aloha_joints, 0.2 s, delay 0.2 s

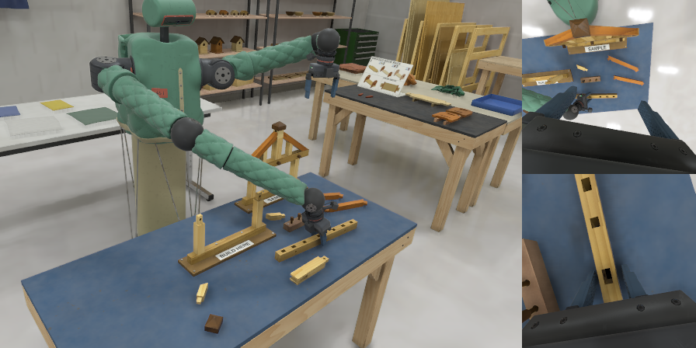R joints 81 -20 -117 42 -60 54 -51, 804 439 759, -9 33 -94, 97 23 -1, 44. L joints 8 105 11 121 112 -97 33, 529 530 1252, 0 0 -100, 0 100 0, 110. Torso joints 690. Base. Camera 1867 -348 1651, -81 39 -44, 40 91 8
[0.132, 1.835, 0.187, 2.119, 1.956, -1.696, 0.580, 1.00, 1.414, -0.348, -2.045, 0.728, -1.055, 0.938, -0.883, 0.40, 0.690, 0.000, 0.000, 0.000]

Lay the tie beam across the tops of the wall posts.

[0.131, 1.836, 0.187, 2.119, 1.956, -1.696, 0.579, 1.00, 1.415, -0.343, -2.043, 0.739, -1.057, 0.928, -0.881, 0.04, 0.690, 0.000, 0.000, 0.000]
